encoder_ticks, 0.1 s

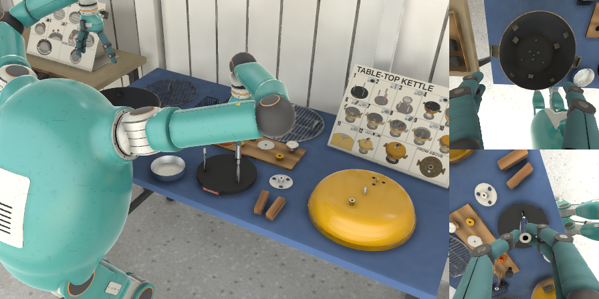R joints 106 104 -74 127 -72 86 71, 377 -330 188, -3 2 -100, -92 40 4, 6, tips 0 -13 145, 12 10 146, -12 10 146. L joints 106 80 -44 112 -68 113 -26, 422 253 311, 0 0 -100, 0 -100 0, 126, tips 0 75 145, 12 -74 147, -12 -74 147. Torso joints 404. Base. Camera -687 -913 987, 71 42 -57, 51 -86 -1
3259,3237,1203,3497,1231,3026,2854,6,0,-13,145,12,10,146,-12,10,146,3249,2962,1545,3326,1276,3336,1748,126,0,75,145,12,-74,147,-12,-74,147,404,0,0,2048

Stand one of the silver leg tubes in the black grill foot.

3252,3237,1199,3499,1224,3018,2852,0,0,-1,140,12,1,143,-12,1,142,3249,2962,1545,3326,1276,3336,1748,126,0,75,145,12,-74,147,-12,-74,147,404,0,0,2048
